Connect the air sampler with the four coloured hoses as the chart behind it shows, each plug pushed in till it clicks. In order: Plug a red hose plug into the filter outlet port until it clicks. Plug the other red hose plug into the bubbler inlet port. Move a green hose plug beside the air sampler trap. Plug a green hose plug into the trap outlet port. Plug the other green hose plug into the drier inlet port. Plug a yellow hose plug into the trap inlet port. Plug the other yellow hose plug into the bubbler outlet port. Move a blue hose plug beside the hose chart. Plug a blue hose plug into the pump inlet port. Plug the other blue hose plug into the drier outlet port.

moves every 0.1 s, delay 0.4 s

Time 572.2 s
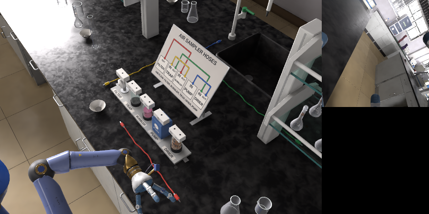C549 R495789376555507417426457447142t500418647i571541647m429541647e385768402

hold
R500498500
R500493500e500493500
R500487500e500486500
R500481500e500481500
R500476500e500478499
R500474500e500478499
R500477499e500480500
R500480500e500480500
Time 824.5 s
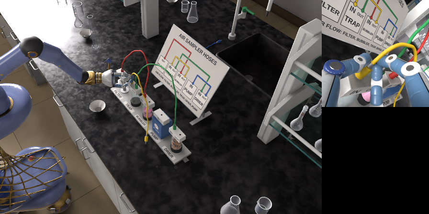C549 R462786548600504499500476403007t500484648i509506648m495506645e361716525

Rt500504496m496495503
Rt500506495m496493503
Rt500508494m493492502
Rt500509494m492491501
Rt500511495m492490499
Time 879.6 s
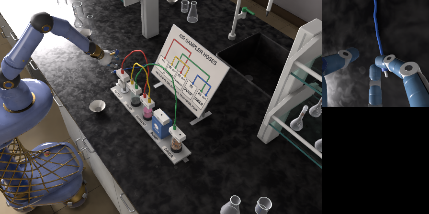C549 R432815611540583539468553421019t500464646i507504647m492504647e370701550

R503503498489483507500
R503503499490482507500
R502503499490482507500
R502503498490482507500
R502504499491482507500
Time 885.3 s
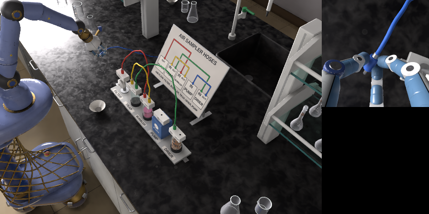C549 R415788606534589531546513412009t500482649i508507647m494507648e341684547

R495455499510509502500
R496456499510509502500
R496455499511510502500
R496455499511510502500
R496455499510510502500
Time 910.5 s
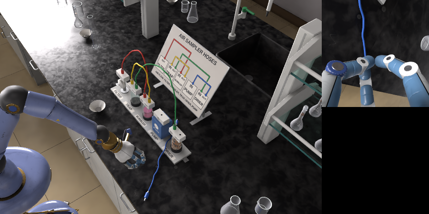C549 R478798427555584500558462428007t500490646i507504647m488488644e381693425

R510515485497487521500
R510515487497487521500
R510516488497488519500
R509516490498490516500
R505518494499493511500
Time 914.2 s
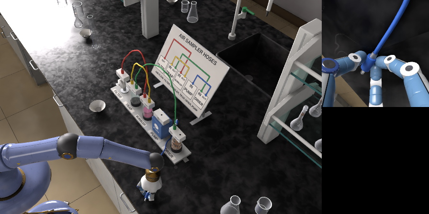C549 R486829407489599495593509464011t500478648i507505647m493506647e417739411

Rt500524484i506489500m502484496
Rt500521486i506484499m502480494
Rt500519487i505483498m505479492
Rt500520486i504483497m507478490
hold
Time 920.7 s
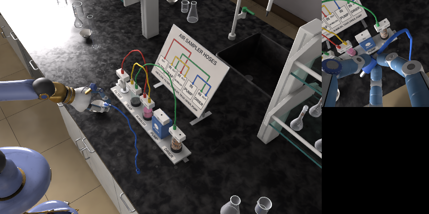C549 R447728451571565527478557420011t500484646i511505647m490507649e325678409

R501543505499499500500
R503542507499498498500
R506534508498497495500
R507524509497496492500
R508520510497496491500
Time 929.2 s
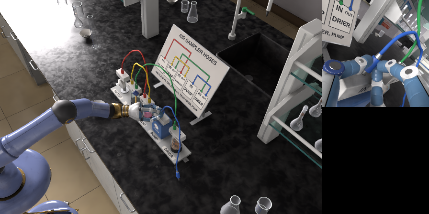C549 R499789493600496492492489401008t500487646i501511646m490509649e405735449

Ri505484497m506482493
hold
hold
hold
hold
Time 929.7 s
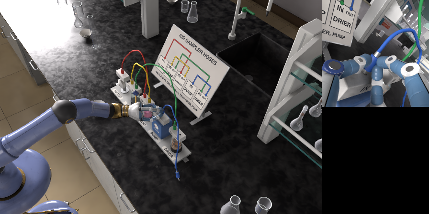C549 R499789494600496492492489401007t500485647i507507647m493508648e405735449

Rt500493499i497499500
Rt500487497i495499499
Rt500489496i493499499
Rt500489495
Rt500493500i497500499
Rt500498503i498500499
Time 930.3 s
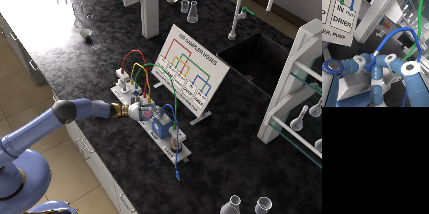C549 R499789494600496492492490401007t500484647i509504647m494507647e405735449

Rt500502504
Rt500503503i498500499
Rt500502501
hold
hold
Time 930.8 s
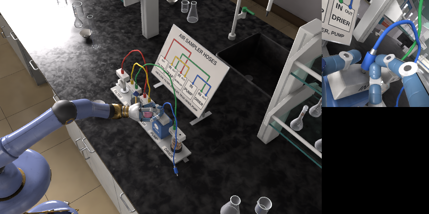C549 R499789493600497492492489401014t500468644i509504648m496502645e405735449

hold
hold
hold
hold
hold
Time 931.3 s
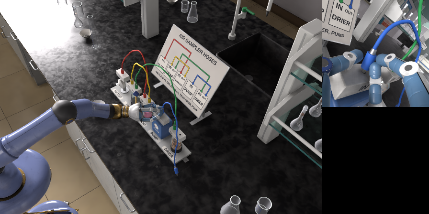C549 R499790493600497492492489401013t500471647i509504648m497502645e405735449

R501501504501499501500
R501501503
R501501503501499501500
R501501503501500502500
R501500503
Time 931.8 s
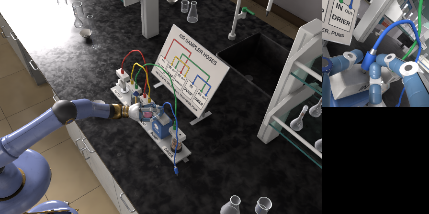C549 R499790493600497492492489401013t500471647i509504648m497502645e405735449

R501500503501499501500i497500498
R501500503501499501500
R501500503501500502500
R501500503
R501500502501499501500
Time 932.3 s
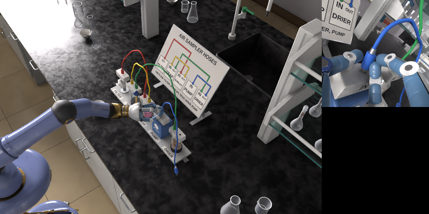C549 R499790493600499492492490401012t500471647i510504648m498501645e405734448

R501500502501499502500
hold
R501500503501500501500
R501500503501500501500
R501499503501499502500
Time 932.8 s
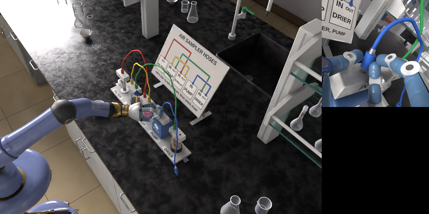C549 R499790492600502492492491401012t500471647i510505648m497500644e405733447

R500499502
R500499502501500501500
R501500502501500501500t500502500
R501500502500500502500t500503500
R501499502500500502500t500505500
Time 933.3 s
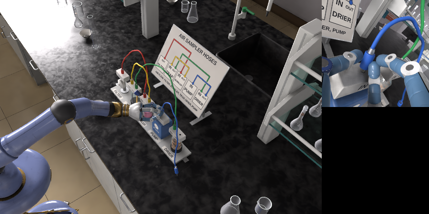C549 R499790492600504492492492401012t500471647i509505647m498499644e405731446

R501499502501500501500t500506499
R501500502501499501500
R501500501501499502500t500506498
R500499501
R500499501501500501500
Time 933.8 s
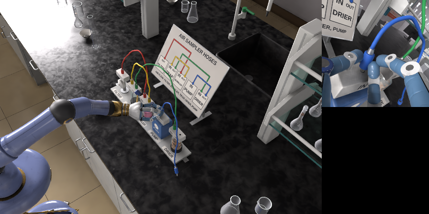C549 R499789492599507492492493401012t500472647i509505647m497499644e405730446

R500499501501500501500
R500499501501500502500
hold
R500499500501500501500
R500499500501500501500
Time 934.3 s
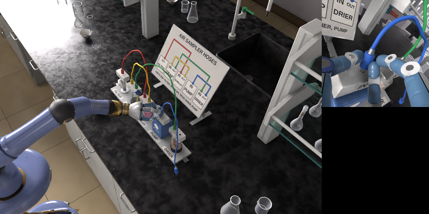C549 R499789492599510492493494400011t500473647i509505647m497499644e405729445

R501499500501500502500
hold
R500499500501500501500
R500499500501500501500
hold
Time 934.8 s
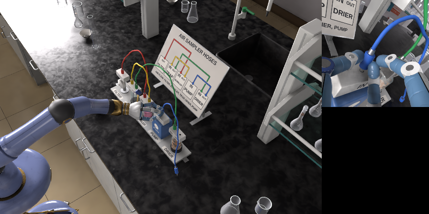C549 R499789492599512492493495400011t500473647i509505647m496499645e405728444

R500499500500500501500
hold
hold
R501500501
R501500502
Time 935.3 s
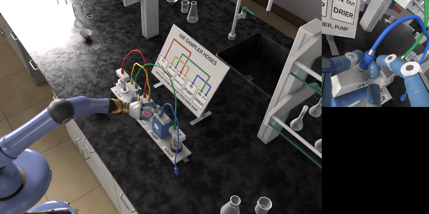C549 R499789491599515492493496400011t500473647i509505647m496499645e405727443

R501500503
R501500502
hold
hold
Rt500502500
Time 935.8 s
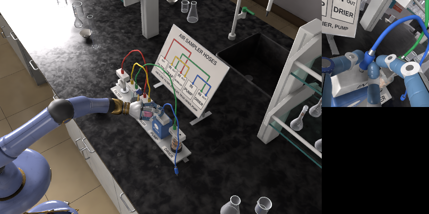C549 R499789491599515492493496400011t500473647i509505647m496499645e405727443

Rt500517499
hold
hold
Rt500512497m504487494
Rm504485493
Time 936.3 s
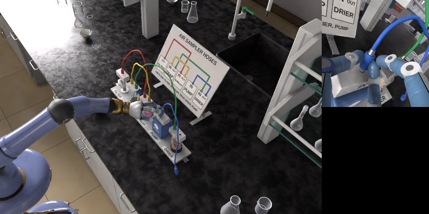C549 R499789492599515492493496400011t500473647i508505647m496499645e405727443

hold
hold
hold
hold
R499501500
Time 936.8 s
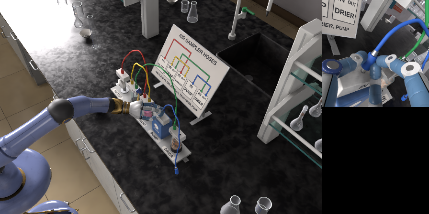C549 R499789492599515493493496400009t500478650i508506647m495503646e405727444

R497502500
R497503500
R497505501
R498505501500500501500
hold
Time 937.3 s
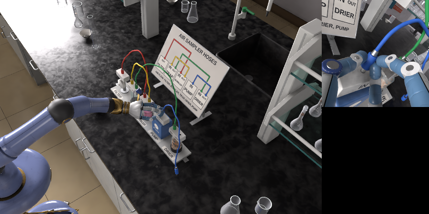C549 R499789492599515492493496400009t500478650i508506647m495503646e405727443

hold
hold
Rt500498499m500498499
Rt500486498m500499500
Rt500489496m500499500
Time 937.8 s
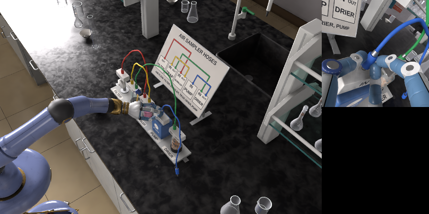C549 R498790492599515492493497400009t500478650i508506647m495503646e405727444

Rt500487496m500500501
Rt500494500
Rt500498502m500499500
Rt500501503
Rm499498499
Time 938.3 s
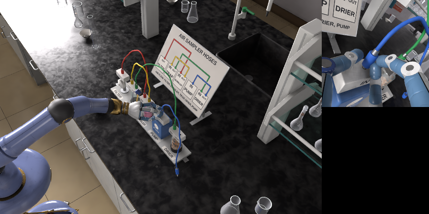C549 R498790492598515492493497400014t500471649i509506647m495503646e405727444

hold
Rt500501500m499498499
Rm499497499
hold
R500500500
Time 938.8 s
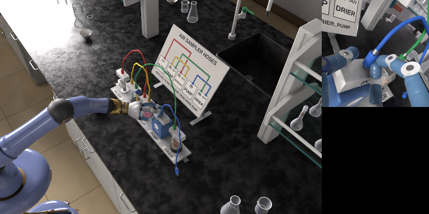C549 R498790492598516492493496400019t500464649i509506647m495503646e405727444

R501497499499500499500m501497500
R501494499497500499500
R501493499495500498500m503497500
R501494500495499498500m505498499
R502495500494499498500m507499499
R502494500494499497500m508501497
R502495500495499497500
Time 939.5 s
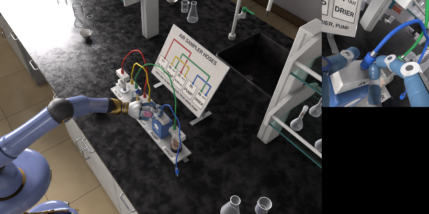C549 R498789492599515492493494400018t500465649i508505647m493502647e405727444

R501495500495500498500t500504499m500501498
R501495500495500498500t500505498m498501499
R501495500495499497500t500505498m497501500
R501496503496499498500t500504499
R501497505497500499500t500502499m499501500
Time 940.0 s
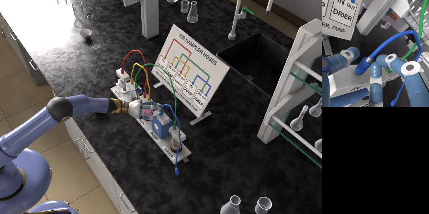C549 R499786492599509492494483402017t500465649i510505647m497503647e404726445

R501499504
hold
hold
hold
hold
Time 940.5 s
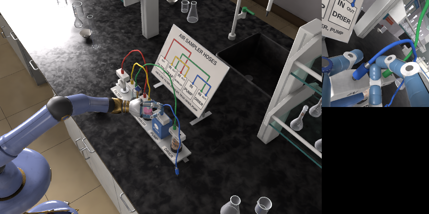C549 R500784493600506492494476403014t500471647i507505647m493504647e403727446

Rt500515500
hold
hold
hold
Rt500506499
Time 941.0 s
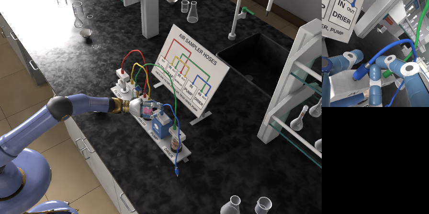C549 R500784493600505492494476403014t500471647i507505647m493504646e403727447

Rt500508498
R500499500t500510497m500499500
Rt500510496m501497500
Rm501496500
Rt500508495m502494499
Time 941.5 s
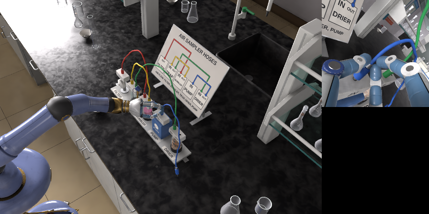C549 R500784493600506492494476403006t500485647i507507647m493505647e403727447

Rt500507494m503492498
Rt500507493m503491496
hold
R499501500
R499503500
R499505500
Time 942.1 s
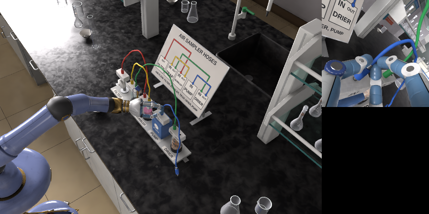C549 R500784493600506492494476403006t500487647i507508647m492505648e403727447

R500508500
R500510500
R500511500
R500512501
R500513501t500499505m495498501
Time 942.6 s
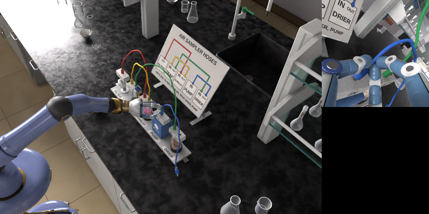C549 R500784493600505492494476403005t500486645i507506647m493504647e403728447

R499512500t500501505m492496502
R499510500t500503504m489495502
Rt500500504m487493502
Rt500498502m486490502
Rt500496499m485489502
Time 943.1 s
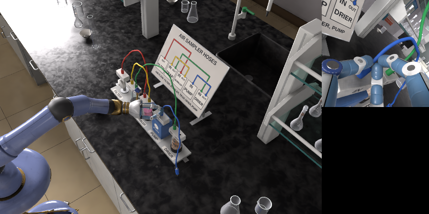C549 R499787493600504492493477403005t500487645i510508648m496505646e404730448

hold
hold
R503506500
R503503500
R503500500t500502498m499500501
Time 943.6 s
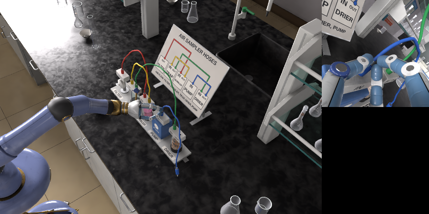C549 R498787493600504492493477403005t500487649i509506647m493506646e404730448

R503498500t500505497m500501502
Rt500507495m501502502
Rt500508496
R501499499t500508496m500499500
Rt500506498m500498499
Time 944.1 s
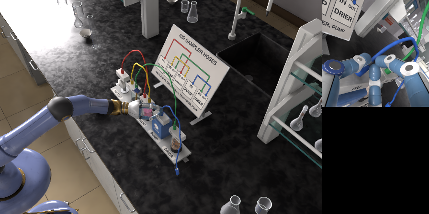C549 R498786493600505492494476403006t500484648i507504647m493503646e403729447

Rt500505500
Rt500485501
Rt500488497
Rt500488497m501498499
Rt500484498
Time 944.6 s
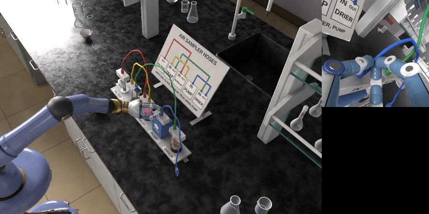C549 R499786493600506493494476403003t500489645i506506646m492506648e403728447

Rt500487502
Rt500490503
Rt500497503
hold
hold
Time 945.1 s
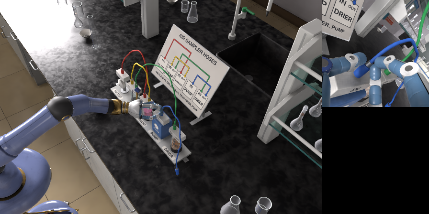C549 R499786493600505492494476403010t500477643i506504646m492505648e403728447

hold
R491499501
R480497500500499501500
R468492497500497504500
R461488492501494508500e487462480
R461485484502490514500
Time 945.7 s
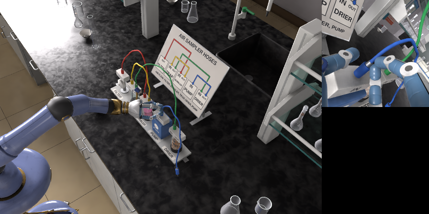C549 R499786493600505492494476403018t500465647i506504646m492504647e403728447

R465483477502486520500m501500499
R469482471502484523500
R474483468502484523500
R479484466502485522500
R482484466502487519500
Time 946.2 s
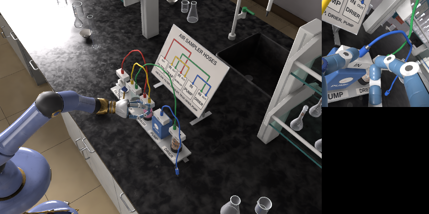C549 R482782490598517502506478403019t500465647i507504646m492504647e397711438

R487487472501490514500
R491491479500494509500
R496496488500497505500
hold
hold
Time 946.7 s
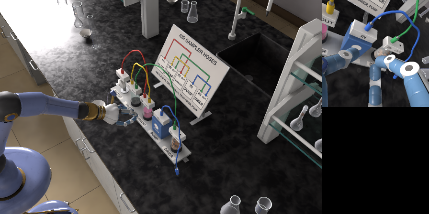C549 R468773474581551529539490409019t500465647i507504646m492504647e374687414

hold
hold
B501495502
B503488506
B505479510
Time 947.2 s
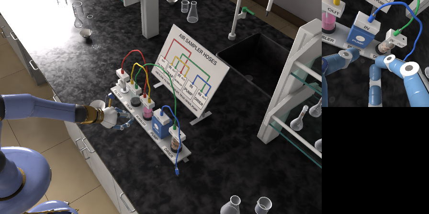C549 R465771469575557534545494411019t500465647i507504646m492504647e368684410

B507471514
B509463519
B512456522
B514450525
B514445528
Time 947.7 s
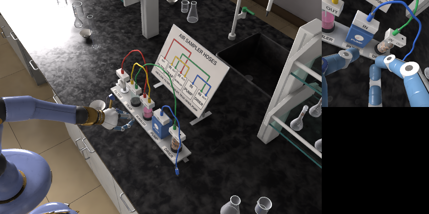C549 R466771467574557535546494412019t500465647i507504646m492504647e370684406

B515439530
B517436531
B518433533
B518433534
B518433534
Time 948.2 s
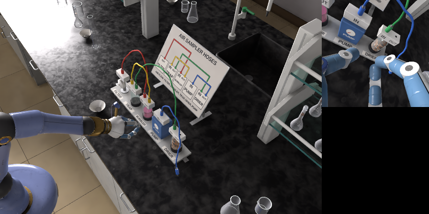C549 R473771458571557541553494416019t500465647i507504646m492504647e382684388

B518434532
B517437531
B516440530
B515444528
B513450525
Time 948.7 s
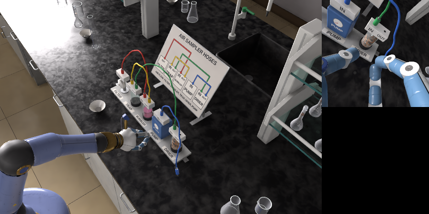C549 R483771444566557549563494423019t500465647i507504646m492504647e403684364

B511457521
B509463518
B507471514
B505479510
B503488506
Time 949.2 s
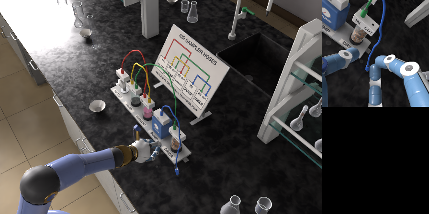C549 R496771432559557557572494431019t500465647i507504646m492504647e423684344

hold
hold
hold
hold
hold
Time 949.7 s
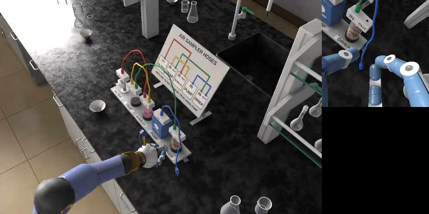C549 R501771427556557560575494435019t500465647i507504646m492504647e433684336

hold
R503509497500498500500
R508519493499495499500
R513530489499490498500
R515538487498485497500
